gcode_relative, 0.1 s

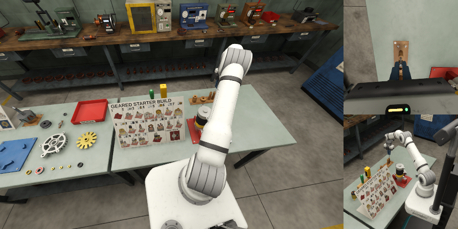R 630 -393 146, 1 0 -100, -100 1 -1, 8. Base. Head -15 53. Camera -5 131 782, 58 -15 -80, -26 -97 0

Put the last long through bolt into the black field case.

G91 G1 X1.0 Y-0.3 Z7.0 A0.0 B0.0 C0.0 S0.0
